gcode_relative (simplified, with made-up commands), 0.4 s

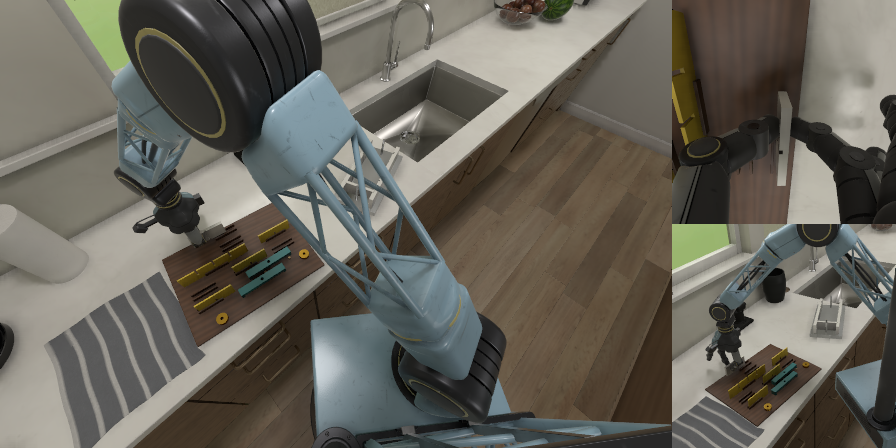R 478 556 980, 7 5 -100, 87 49 9, 3, tips 0 -14 175, 30 101 174, 0 12 177, -30 102 174. Camera 11 197 1676, 55 -6 -83, -11 -99 0

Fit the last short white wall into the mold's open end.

G91 G1 X38.7 Y-71.1 Z62.9 A0.1 B-0.2 C-7.2 S0.0
M100 (index) 0.0 -1.7 0.3
